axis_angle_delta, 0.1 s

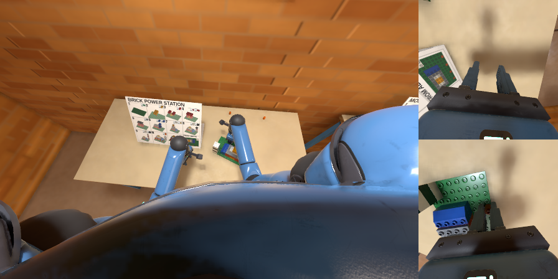R 439 -234 764, 0 0 -100, 76 -66 0, 14. L 358 60 807, 0 0 -100, -76 66 0, 40. Base. Camera 89 -13 1582, 43 -9 -90, -22 -98 0

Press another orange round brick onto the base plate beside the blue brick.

right position: 0.0 0.0 0.0; rotation: -0.47 0.87 0.12 0.1; gripper: 2.5
left position: 0.1 0.0 0.0
base: 0.0 0.0 0.0
